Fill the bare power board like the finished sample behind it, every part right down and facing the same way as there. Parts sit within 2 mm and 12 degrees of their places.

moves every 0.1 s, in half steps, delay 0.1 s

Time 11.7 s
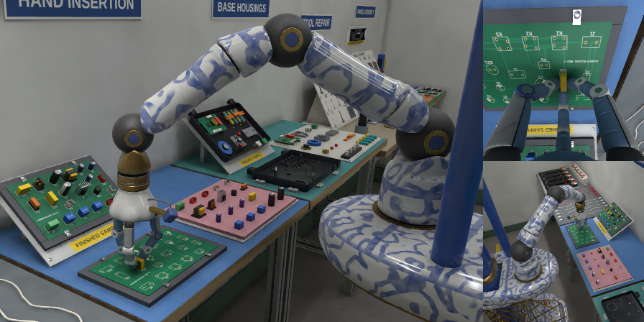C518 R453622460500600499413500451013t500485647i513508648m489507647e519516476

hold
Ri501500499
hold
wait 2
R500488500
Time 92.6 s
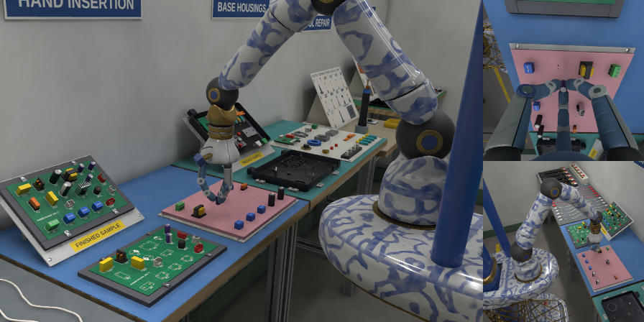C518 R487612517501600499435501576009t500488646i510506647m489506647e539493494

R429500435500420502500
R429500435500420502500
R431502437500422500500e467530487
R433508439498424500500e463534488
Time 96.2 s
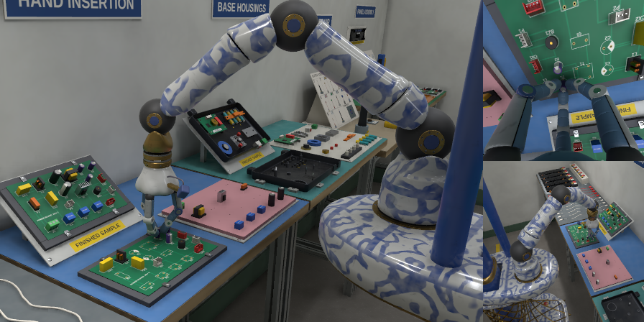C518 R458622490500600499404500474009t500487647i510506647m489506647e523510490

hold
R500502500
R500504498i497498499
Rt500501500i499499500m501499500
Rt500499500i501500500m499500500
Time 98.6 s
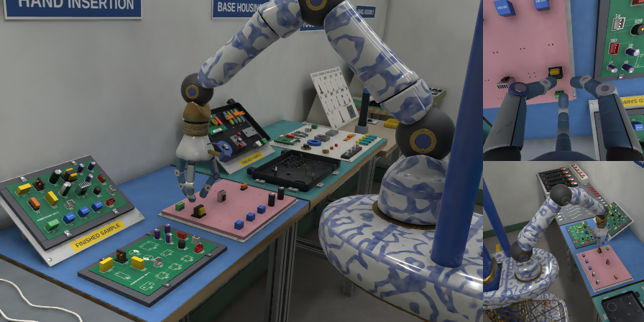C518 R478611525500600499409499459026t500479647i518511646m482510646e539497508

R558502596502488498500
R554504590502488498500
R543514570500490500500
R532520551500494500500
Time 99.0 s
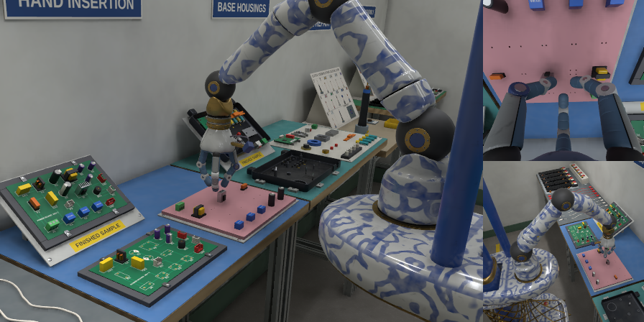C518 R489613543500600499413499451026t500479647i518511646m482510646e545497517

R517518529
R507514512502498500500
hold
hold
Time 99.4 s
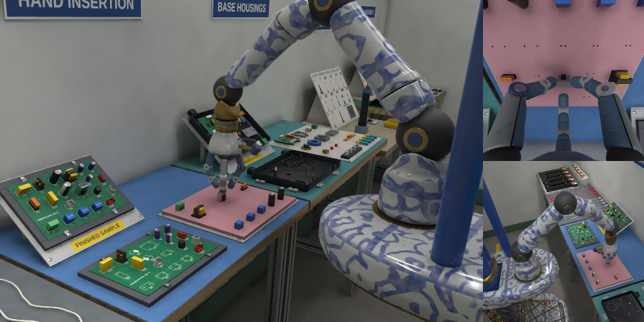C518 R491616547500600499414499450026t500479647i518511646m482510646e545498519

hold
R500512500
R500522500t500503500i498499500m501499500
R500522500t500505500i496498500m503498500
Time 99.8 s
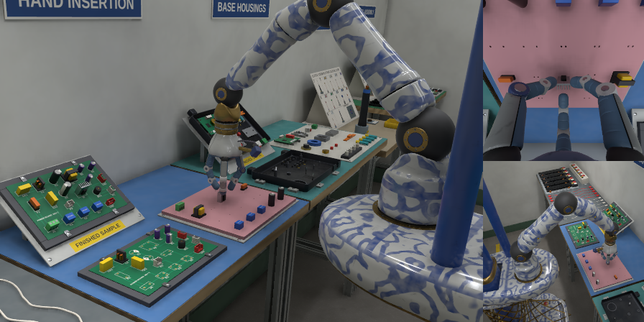C518 R491618547500600500414500450025t500480647i518510646m482510646e544499520

R500516500t500505500
R500510500t500505500i496498500m504498500
Rt500505500i496497500m504498500
Rt500501499i499499499m501500499
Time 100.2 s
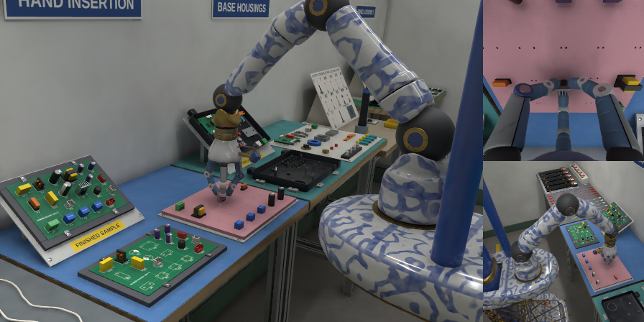C518 R491620547500600500414500450017t500485647i514508647m485509647e543500521

Rt500503498i496498498m504498498
Ri496499498
Rm504497498
R500498500t500502499i497500499
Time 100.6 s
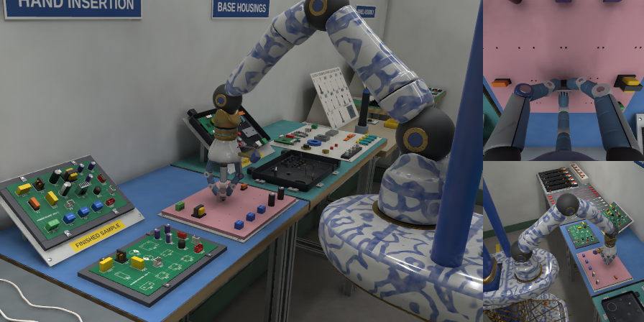C518 R491620547500600500414500450015t500486646i513507646m485509646e543500521

R500492500i498501499
R500484498
R497472486
R491462470
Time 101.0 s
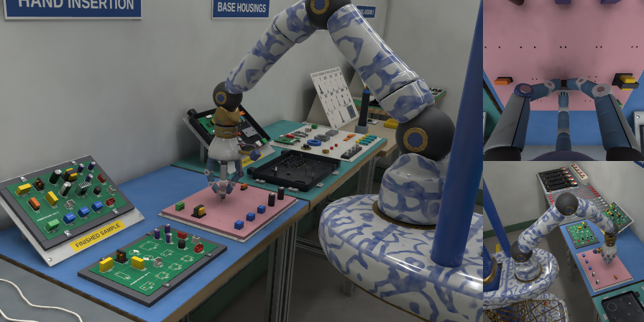C518 R491617546500600500414499450016t500486646i513507646m485509646e544499519

R480460443
R470468417
R459482394
R453494380
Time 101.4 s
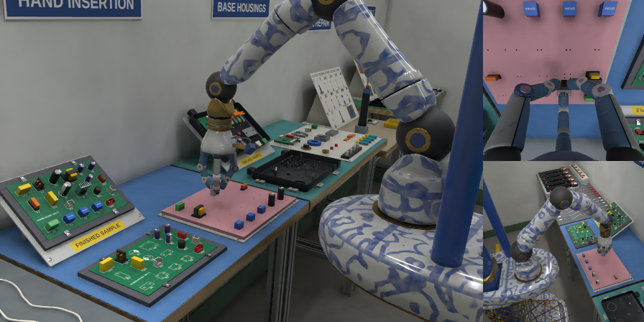C518 R485611530500600500414500450016t500486646i513507646m485509646e544494510

R453500374
R453500374
R452500372498500500500
R453500374
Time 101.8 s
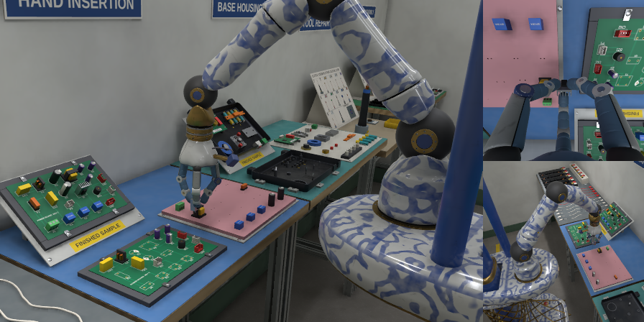C518 R476611503500600500413500450016t500486646i513507646m485509646e538495498

R455506378
R459514386
R468524409
R475532435
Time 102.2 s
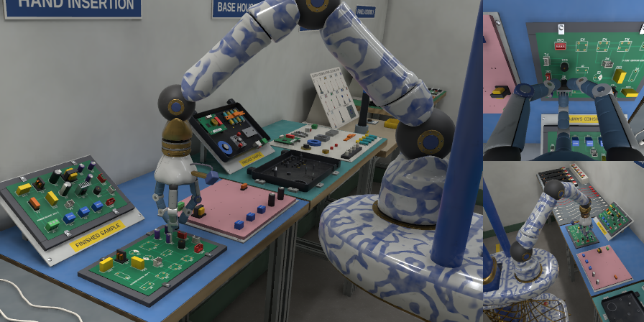C518 R468614479501600500413501450016t500486646i513507646m485509646e531500487

R486528465
R495520484
hold
hold
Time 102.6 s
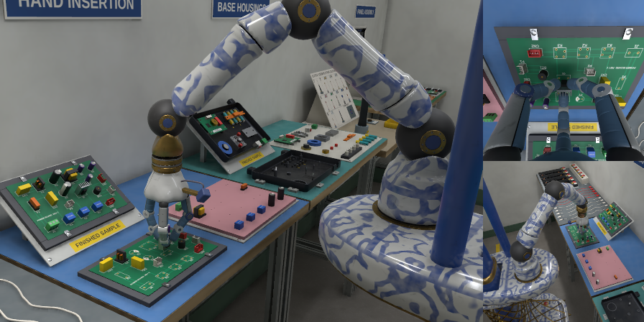C518 R466618474501600499413500450016t500486646i513507646m485509646e528503485

hold
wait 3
R500504502
R502506502
R502508502
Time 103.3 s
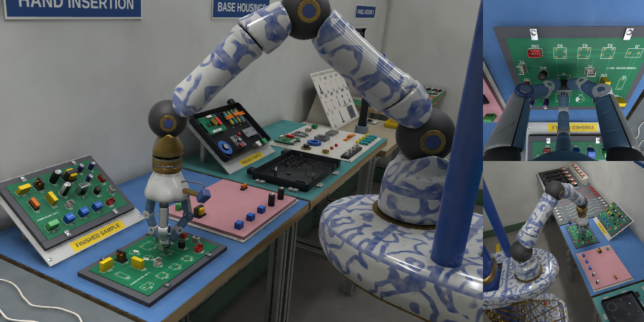C518 R466619475500600499413500450016t500486646i513507646m485509646e527503485

R500508500
R500506500
R500502500
hold
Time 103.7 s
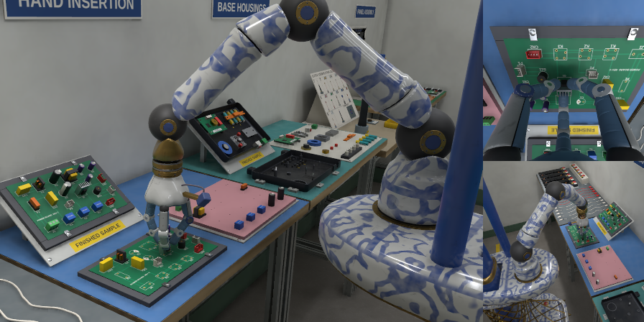C518 R466620475500600499413500450016t500486646i513507646m485509646e527504485

hold
R500502500
R500504500t500501500i499501500m503497499
Rm501499500
Rt500499500i501500500m499500500
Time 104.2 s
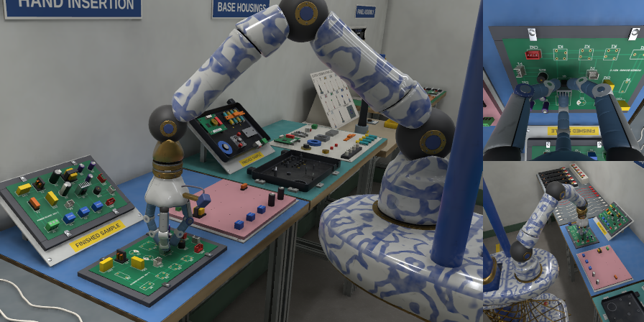C518 R466621475500600499413500450016t500486646i513508646m484509647e527504485

Rt500499500i501501500m499501500
Rt500498500i502501500m498501500
Rt500497500i502502500m498501500
hold
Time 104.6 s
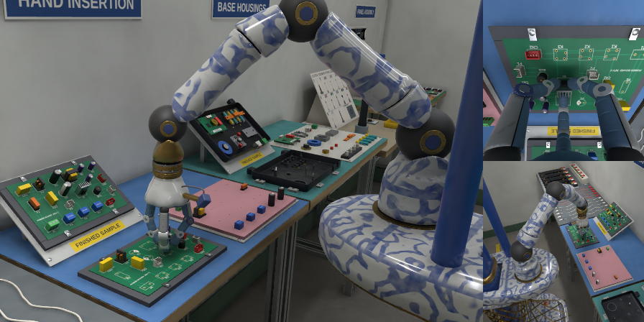C518 R466621475500600499413500450020t500484646i515508646m482510647e527504485

Rt500497500m500500499
Ri501501501m501500500
Rt500498500i501501501
hold
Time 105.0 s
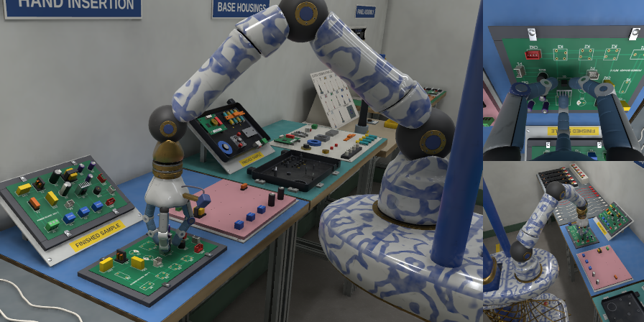C518 R466621475500600499413500450023t500481646i516510647m482510647e527504485

Ri501500500
hold
R500498500
R500488500
R500476500
R502460504
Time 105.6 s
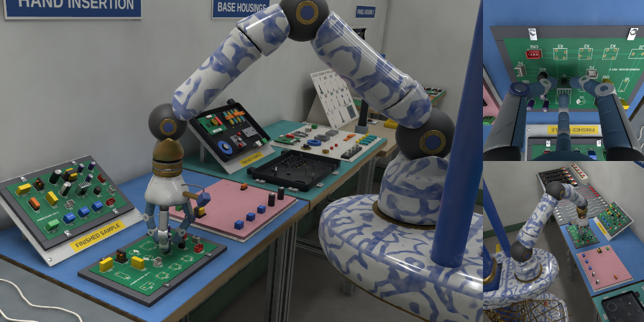C518 R466618475500600499413500450024t500480646i517510647m483510647e528503485

R502454510500502500500t500497500i503502500m497501500
R507466528500510500500t500495500i504503500m496502500
R512488550500516500500m496502500
R521498577500524500500
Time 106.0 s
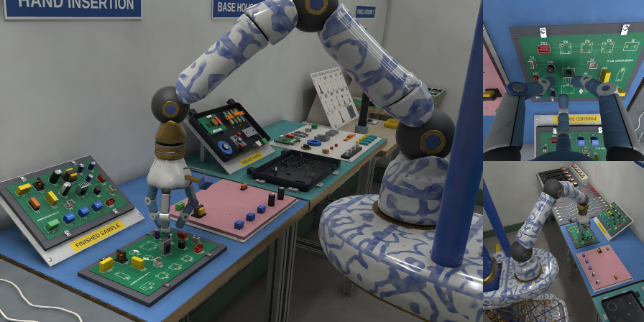C518 R467612480500600499411500455032t500476646i520512647m480512647e532499488

R526500599500532500500
R531500611500536498500i501500500e516490535
R531502613500536498500e514494535
R531502611500534500500
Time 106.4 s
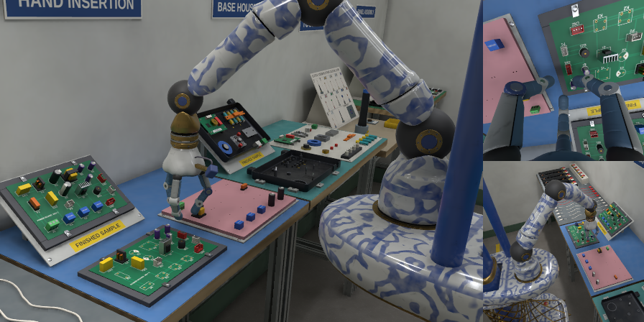C518 R473612502500600499402500478034t500475646i522513647m478513647e535497495

R529504605500532500500
R522512583502526500500
R515520559502518500500
R509520532500510500500
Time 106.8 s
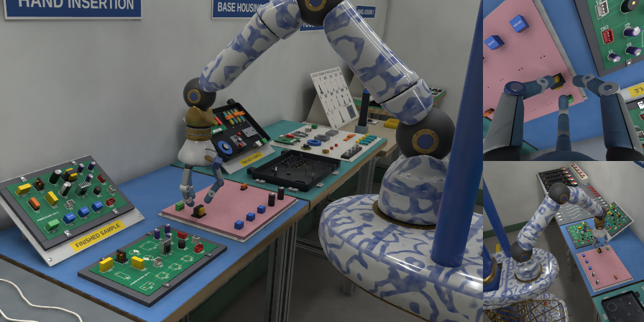C518 R477615520500600499400500497034t500475646i522513647m478513647e536498503

R505514514500504500500
R500506504
hold
hold
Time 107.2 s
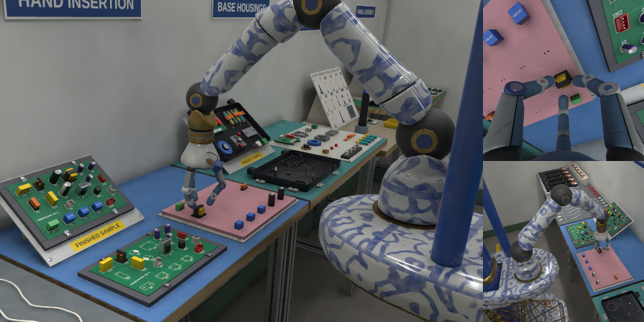C518 R478617522500600499400500499034t500475646i522513647m478513647e535499504

hold
R500514500
R500526500500502500500t500502500i498499500m503498500
R500528500t500504500i496498500m505497500
R500518500t500504500
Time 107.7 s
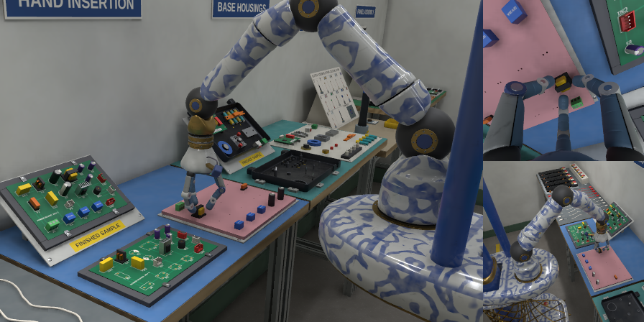C518 R478621522500600499400500500030t500477646i520512647m481511647e533501504

Rt500504500i496497500m505497500
R500504500t500499500i496497500m500500499
Ri496497500
Rt500502499i498499499m504497498
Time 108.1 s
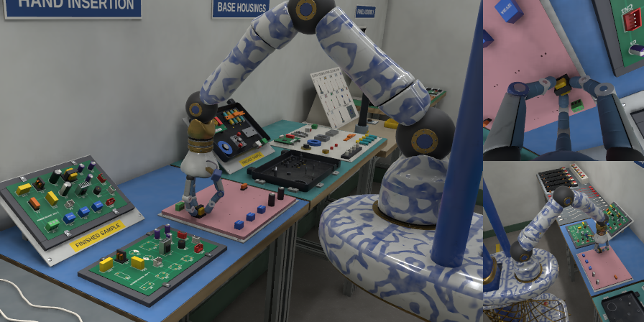C518 R478622522500600499400500500026t500477647i517509647m482511647e533502505

R502500500t500506498i497499498m507496498
Rt500505499i497499498
R500498500i496498498m505496498
R500492500
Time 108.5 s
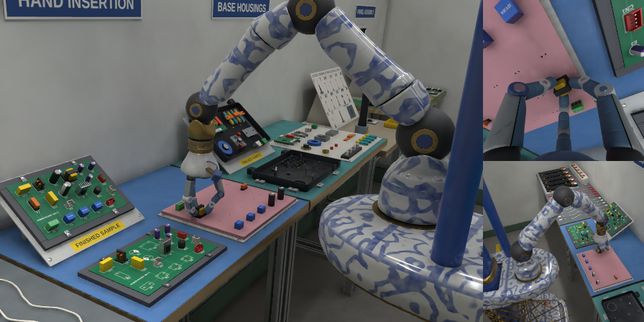C518 R478622522500600499400500500024t500479647i516509646m483511647e533502505

R500486498m505496498
R493472488
R485458473
R470448449
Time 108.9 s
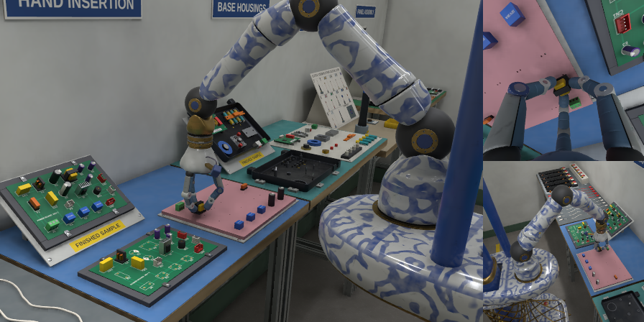C518 R476616519500600499400500500024t500478647i516509646m483511647e535499502

R457448424
R446468404
R439492391
R437514389
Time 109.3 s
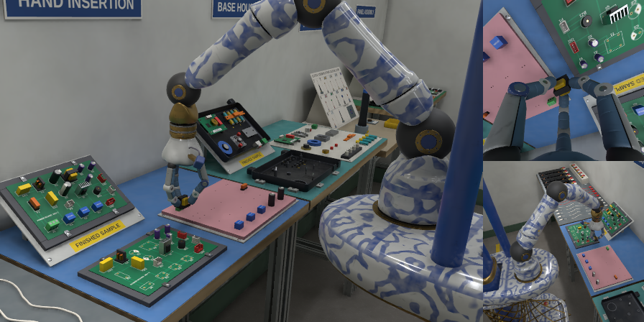C518 R466610500500600499400500500024t500478647i516509646m483511647e532500493

R441528396
R454538418
R467542439
R483532467
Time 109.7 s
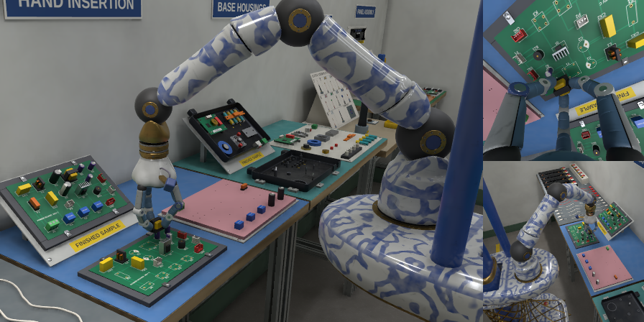C518 R456617482501600499400501500024t500478647i516509646m483511647e523509484

R493522486i497499499m506496498
R500510498
hold
hold
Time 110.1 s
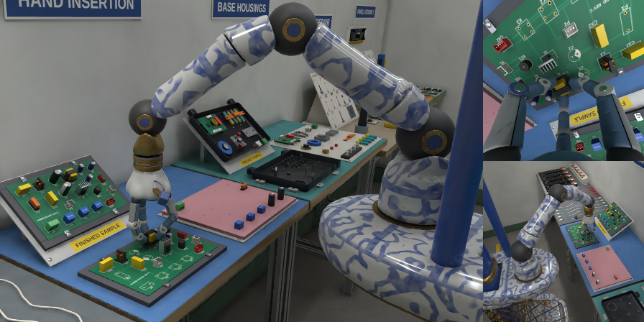C518 R455620481501600499400501500024t500478647i516509646m483511647e522511483

hold
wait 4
R498502500500502500500
R498504500
R498508500500502500500
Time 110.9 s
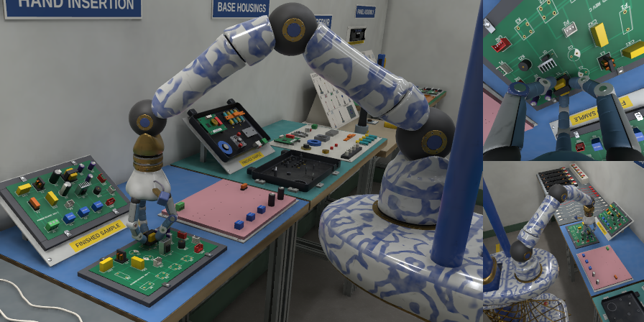C518 R455620481501600499400501501024t500478647i516509646m484511647e522511483

R500508500
hold
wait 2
R500502500
R500504500t500503499i498499499m504497498
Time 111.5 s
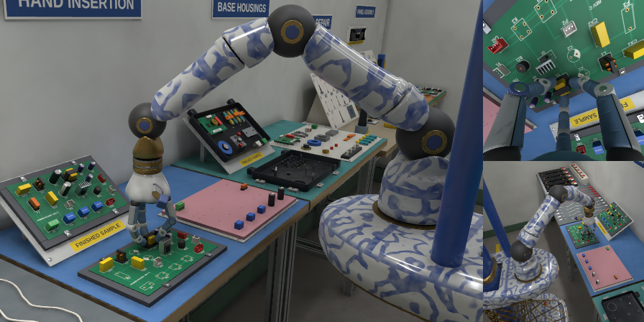C518 R455622481500600499400500502024t500478647i516509646m484511647e521512483

Rt500501500i499500500m501499500
Rt500499500i501500500m499500500
Rt500499500i501501500m499501500
Rt500498500i502501500m498501500
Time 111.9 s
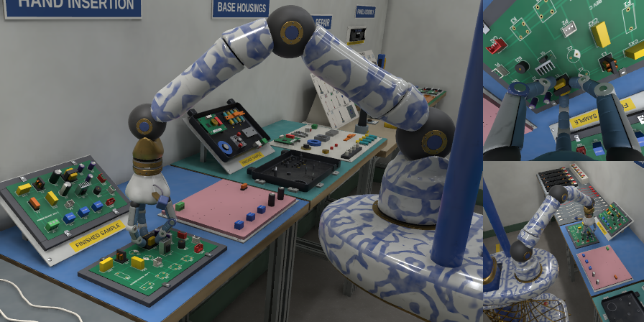C518 R455622481500600499400500502027t500477647i517509647m482512647e521512483

Rt500497500i502502500m498501500
Rt500497500i503502500m497501500
Rt500499500i503502500m497501500
hold
Rm499500499
